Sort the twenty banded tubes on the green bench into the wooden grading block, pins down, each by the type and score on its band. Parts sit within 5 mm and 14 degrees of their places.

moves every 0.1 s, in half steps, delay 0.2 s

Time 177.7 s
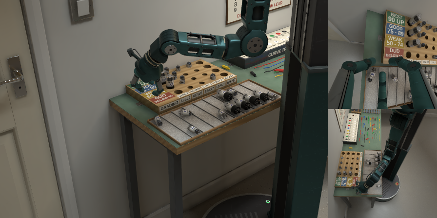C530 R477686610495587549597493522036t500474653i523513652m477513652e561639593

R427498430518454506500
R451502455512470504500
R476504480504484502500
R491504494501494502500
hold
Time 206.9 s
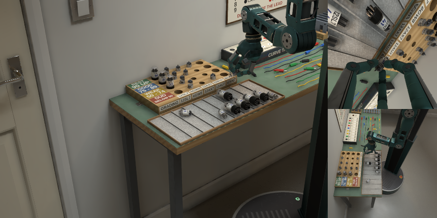C530 R562696661464588531439453563018t500480652i511506650m484510652e600639595

R466494551528442464500
R460494550528442464500
R452496548528442464500
R443496544528442464500
R436496541529444463500
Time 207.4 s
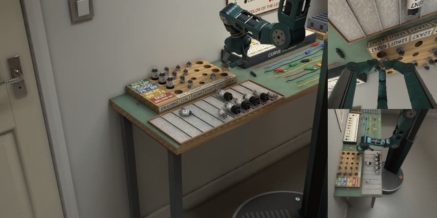C530 R554694675475590536405470508017t500480652i511506650m484510652e593639604

R431498537529444463500
R423502531531444462500
R420504526529448463500
R430512517526458470500
R449518508518470480500
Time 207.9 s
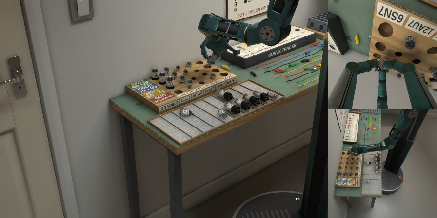C530 R536694686482586549412508454017t500480652i511506650m484510652e583637610

R473518502510484489500
R491512501t500504499i501501501m505497498
Rt500503499i502501501m504498498
hold
hold
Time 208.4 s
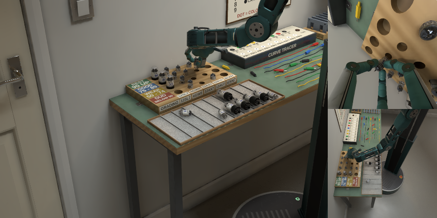C530 R525697688485581557428530437017t500480652i511506650m483510652e574634612

R501510497505502501500
R502520496510502501500
R501518497508500502500
R500512500503500501500
R499506503
